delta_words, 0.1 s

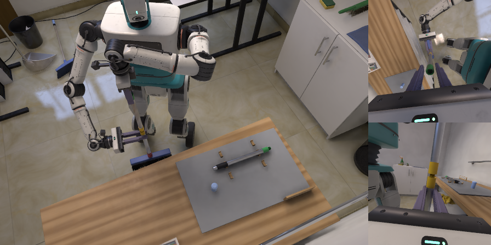R -239 1258 657, 97 0 22, 22 0 -97, 21. L -247 917 653, -1 100 -1, -18 1 98, 38. Base. Camera 1309, -2 87 50, 100 3 0

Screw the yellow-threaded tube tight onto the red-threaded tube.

R up 1 tipaway 0 close 21 L right 1 tipaway 1 ccw 19 B500500500
